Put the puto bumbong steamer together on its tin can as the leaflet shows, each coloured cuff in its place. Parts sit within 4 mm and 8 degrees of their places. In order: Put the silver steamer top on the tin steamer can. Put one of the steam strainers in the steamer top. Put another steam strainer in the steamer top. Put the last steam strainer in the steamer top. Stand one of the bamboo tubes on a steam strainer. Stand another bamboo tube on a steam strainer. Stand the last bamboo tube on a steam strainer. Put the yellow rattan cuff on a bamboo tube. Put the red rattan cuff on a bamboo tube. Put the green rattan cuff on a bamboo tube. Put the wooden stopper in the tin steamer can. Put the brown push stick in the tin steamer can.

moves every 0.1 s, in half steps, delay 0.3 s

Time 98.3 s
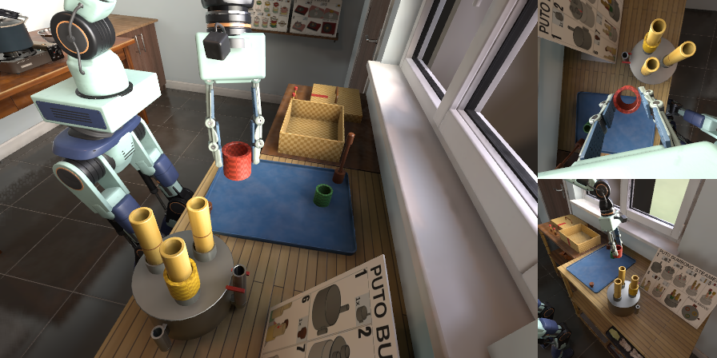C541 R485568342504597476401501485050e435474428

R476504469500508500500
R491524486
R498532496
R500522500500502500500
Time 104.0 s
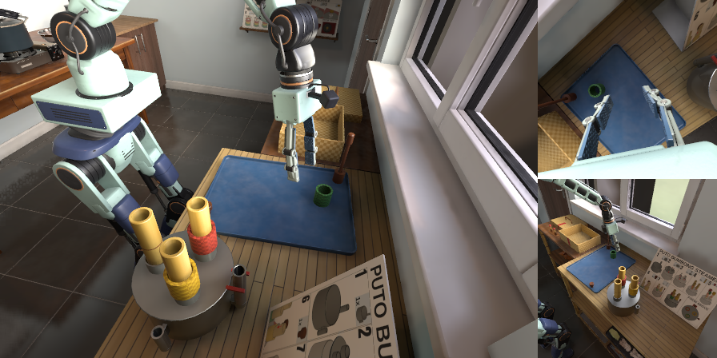C541 R524596372518598488444500417067e449487426

R567560561500472500500
R554556548500478500500
R534552531501488498500
R516544512500496497500
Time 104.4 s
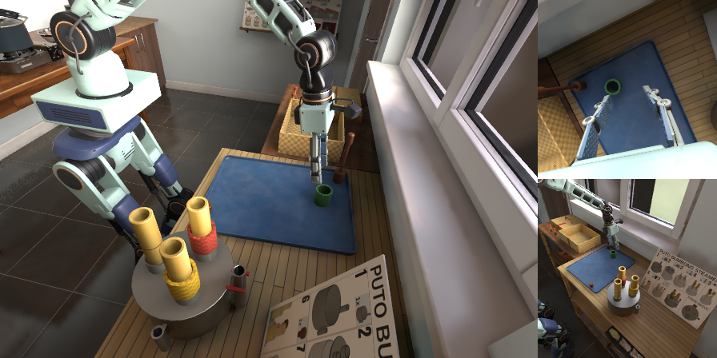C541 R538608384519598493468500405067e458497426

R505538504
R502528501
R500516500
R500504500
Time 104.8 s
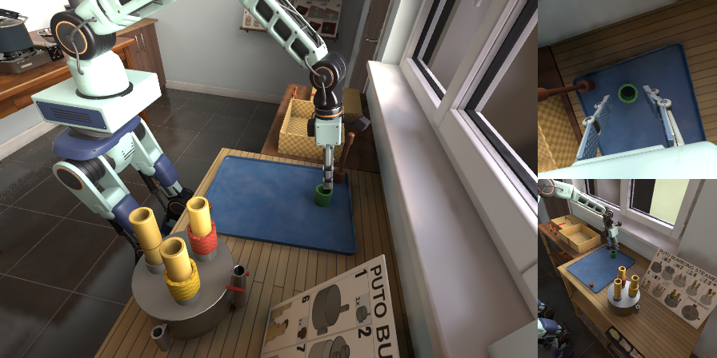C541 R546619391519598495478500402067e464507426

hold
hold
hold
R500516500500498500500
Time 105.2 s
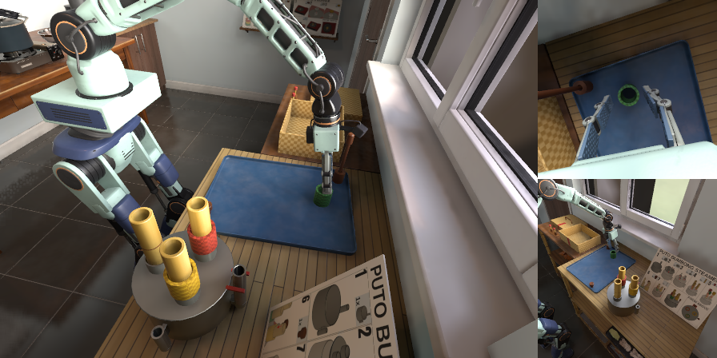C541 R547623392520598495478500402067e465509426

R500534500
R500544500
R500542500
R500538500
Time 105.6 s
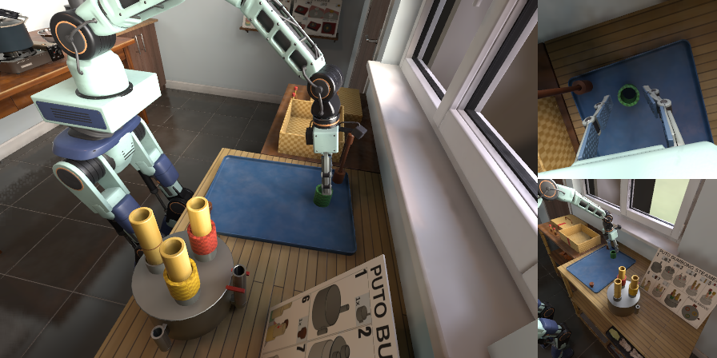C541 R547626392520598495479500402067e465510425

R498532499
R500516500
hold
hold
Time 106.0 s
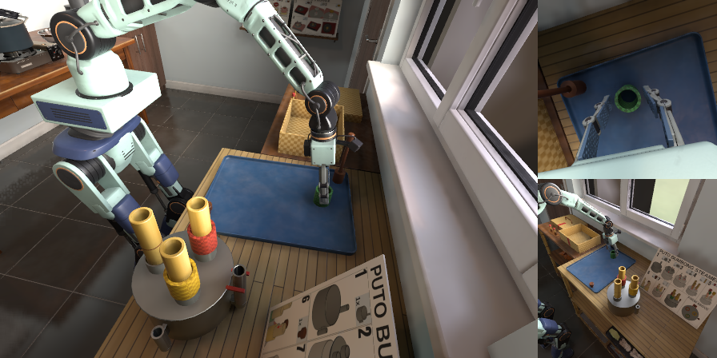C541 R547634392520598495479500402067e467515424

R500500500500500500460
R500500500500500500460
R498500499500500500460
R498500499500500500460
R500500500500500500460
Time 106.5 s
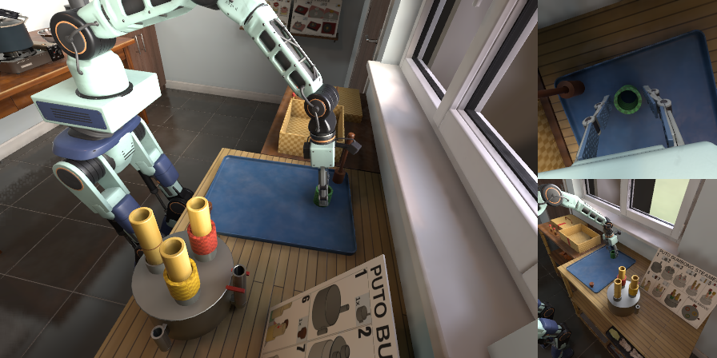C541 R547636392520598495479500402067e467516424

R500500500500500500490
R500496500500500500490
R500476500500500500490
R500456500
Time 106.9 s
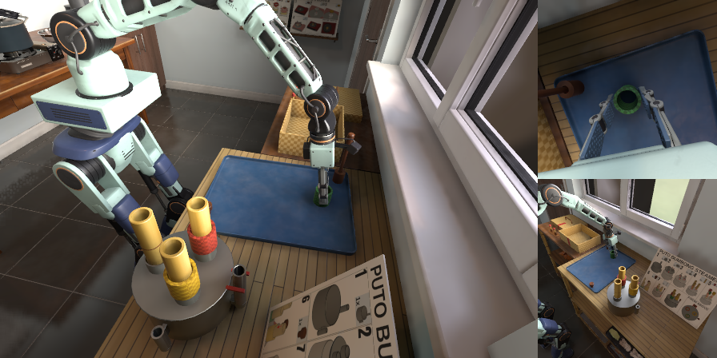C541 R547636392520598495479500402050e467516424

R500442500
R500446500
R502466501502500501500
hold
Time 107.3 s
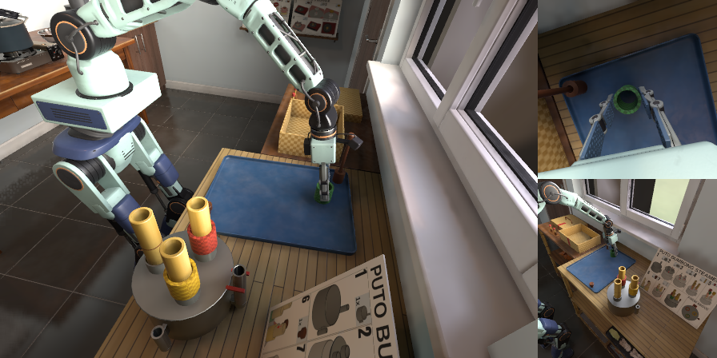C541 R547631392520598495479500402049e466513424

hold
R500500500
R497496498
R484480488e490480503
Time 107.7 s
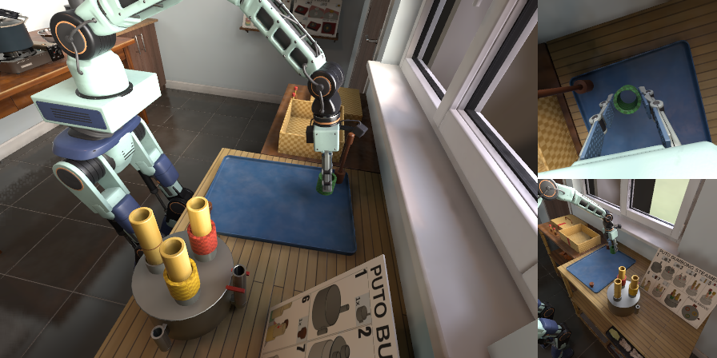C541 R547623392520598496479500402049e464509425

R468462476500502500500
R448446460500504500500
R434442447500504500500
R427438441502506501500
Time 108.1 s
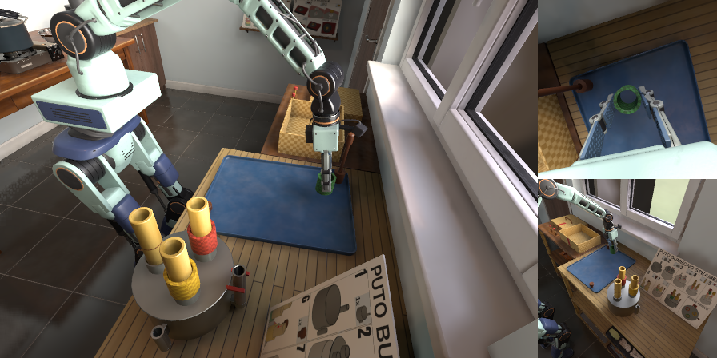C541 R545622391520598496479500402049e463507425

R425440443500506503500
R427440441500506503500
R427442441500508503500
R425442440500508503500
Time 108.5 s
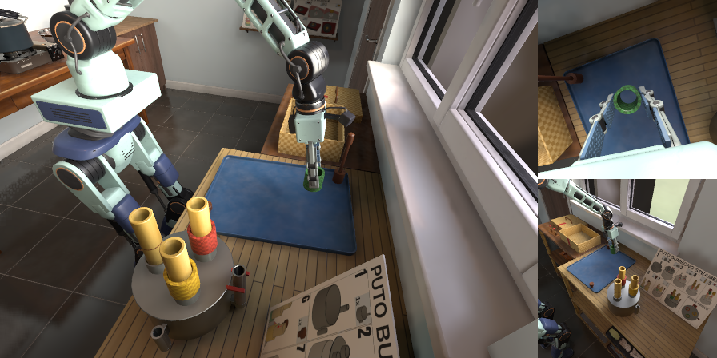C541 R532609381521598495476501403049e454493422

R425442440499508502500
R427444441499510502500
R428444443500510503500
R428444443502508501500
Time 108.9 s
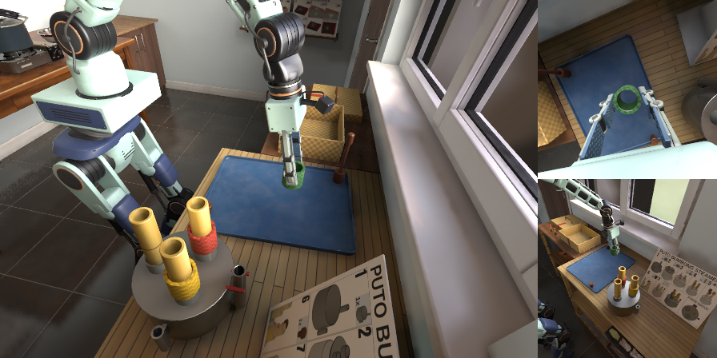C541 R516596368520598494471500404049e443482418

R427444441502508501500
R427446441499510502500
R427446441499510502500
R427446441500508500500
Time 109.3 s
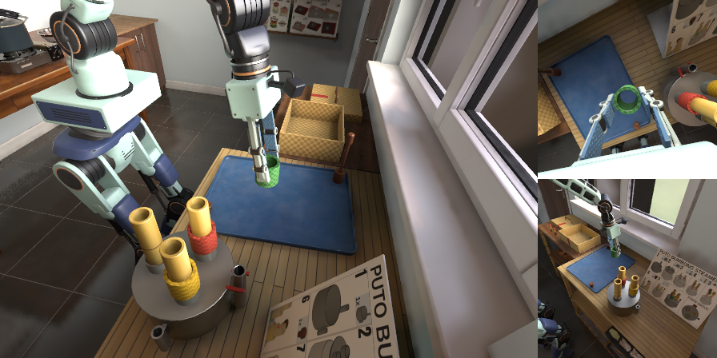C541 R500584356519598493464500407049e432474416

R423446439500508500500
R425450440500508503500
R425452440500508503500
R422454438499508502500e480494490
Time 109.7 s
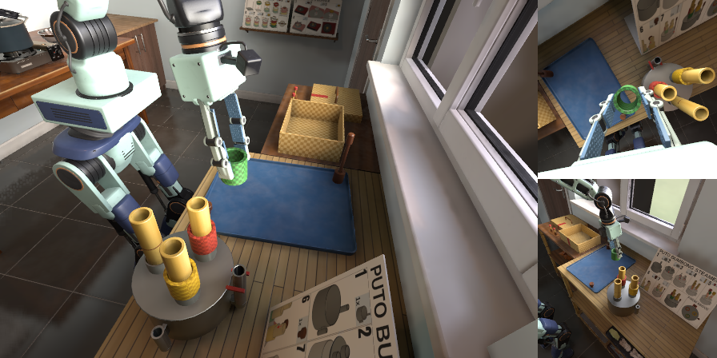C541 R484572343519598492458500409049e422469414

R420458436500508500500
R425468440500506500500
R433486446
R454510465499502502500
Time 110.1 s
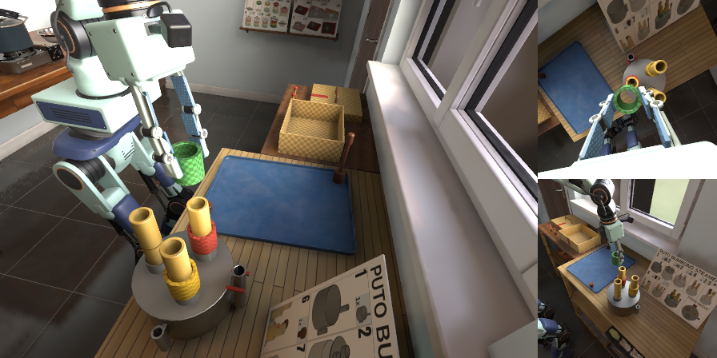C541 R467561331518598491453500412049e416467412

R478530483
R495538494
R500534497
R500522500
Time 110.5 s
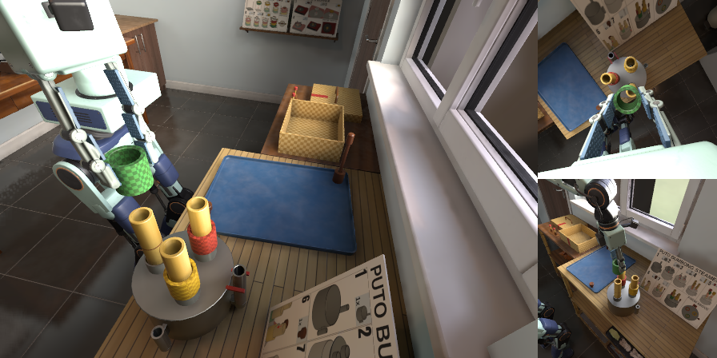C541 R452558320518598491450501413049e413468407

R500510503
hold
hold
hold
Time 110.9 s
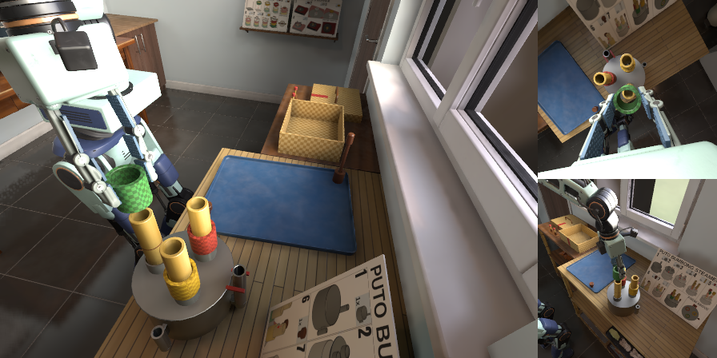C541 R452565319517598490450500414049e414469405

R500518500
R500534500
R500538500501502498500
R500530500
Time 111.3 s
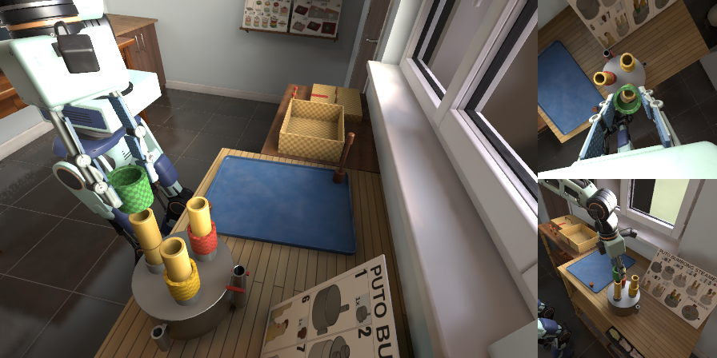C541 R452565319517598490450500414049e414469406

R500530500
R500534500
R500550500
R500566500
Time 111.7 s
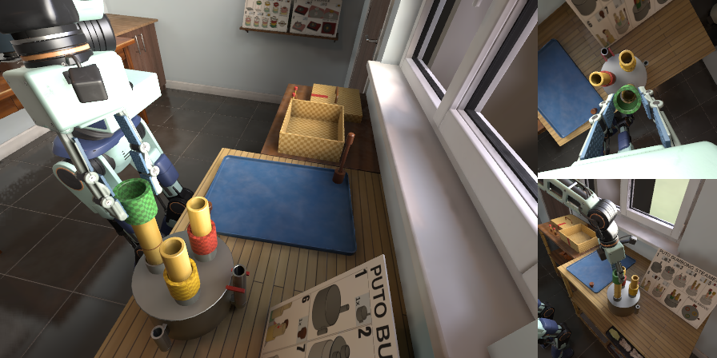C541 R452572319518598490449501414049e416470404

R500572500
R500572500
R500568500
R500564500
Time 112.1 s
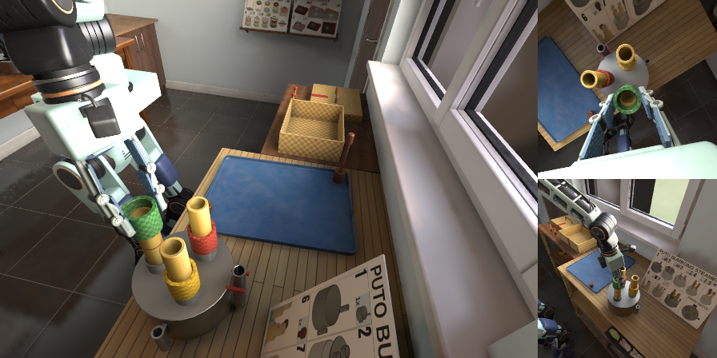C541 R452583319517598491449501414049e418473400

R500546500
R500530500
R500512500
hold
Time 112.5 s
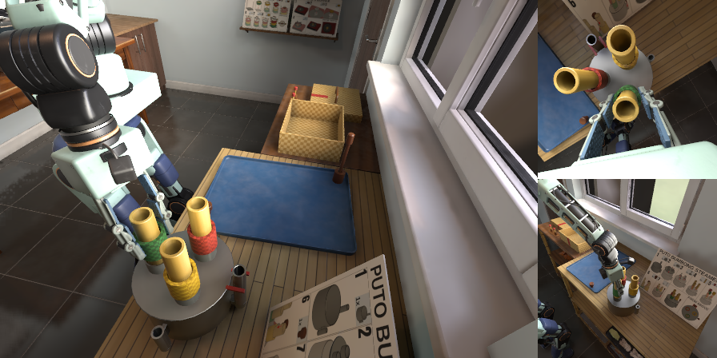C541 R452598319517598491449501414049e421478394

R500504500
hold
R500504500500500500514
hold
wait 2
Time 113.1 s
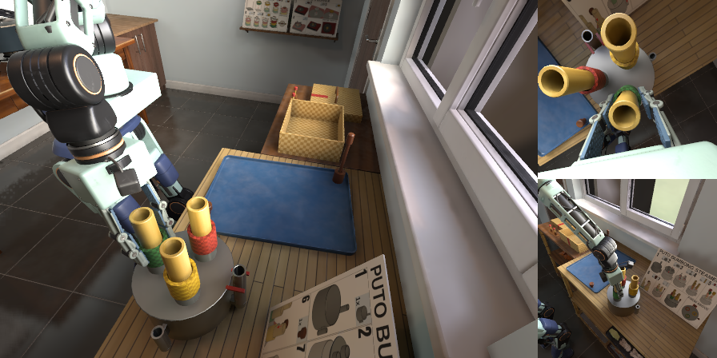C541 R452601319518598490449501414049e422479393

R499494502
R500472500
R500444500
R502416501e489472537
